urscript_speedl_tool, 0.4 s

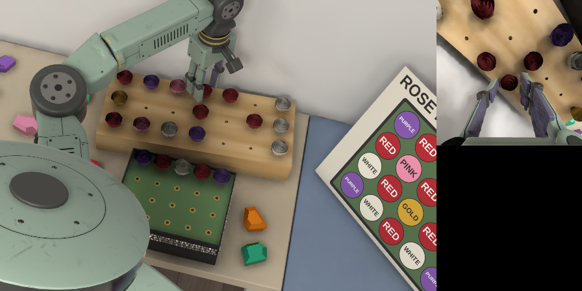R 128 1169 1041, 0 100 0, -78 0 -63, 42. Base. Camera 1261, 11 79 60, 99 -13 0

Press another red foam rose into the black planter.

speedl(in_tool([0.000, 0.000, 0.023, 0.00, 0.00, 0.00]), a=5)
rq_move(206)
set_base([0.000, 0.000, 0.000])
